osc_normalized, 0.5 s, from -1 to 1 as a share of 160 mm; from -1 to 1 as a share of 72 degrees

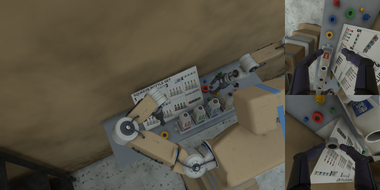R 408 -78 969, 33 39 -86, -77 64 0, 34, tips 0 -26 146, 0 25 147. L 332 303 1061, 0 -1 -100, 96 26 -1, 44, tips 0 31 146, 0 -30 147. Base. Camera -113 416 2286, 45 -7 -89, -40 -91 -13

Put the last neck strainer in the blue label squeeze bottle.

[-0.467, 0.121, 0.200, 0.001, -0.001, 0.107, 0.70, 0.000, 0.000, 0.000, 0.000, 0.000, 0.000, 0.000, 0.000, 0.000, 0.000, 0.000, 0.000, 0.30, 0.000, 0.000, 0.000, 0.000, 0.000, 0.000, 0.000, 0.000, 0.000]
